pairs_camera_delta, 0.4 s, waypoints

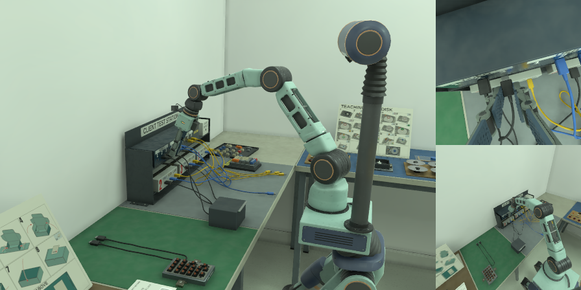R -185 27 1859, -38 85 36, 32 -24 91, 20. Base. Camera 1536, 2 -96 -27

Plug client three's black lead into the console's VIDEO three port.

position x=-9 y=-1 z=+3 rotation rx=+0.1 ry=+0.2 rz=+0.4 grip=-19
